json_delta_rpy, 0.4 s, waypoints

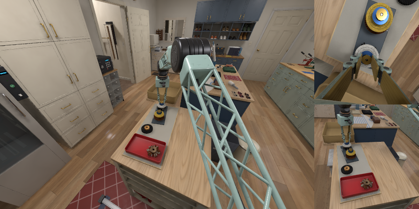R 888 524 133, 0 0 -100, -35 94 0, 31. Camera 61 243 719, 75 30 -59, 37 -93 0

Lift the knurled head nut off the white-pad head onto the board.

{"arm": {"position": {"x": 2.6, "y": -2.6, "z": 20.3}, "rotation": {"roll": 0.0, "pitch": 0.0, "yaw": -3.5}, "grip": 0.11}}
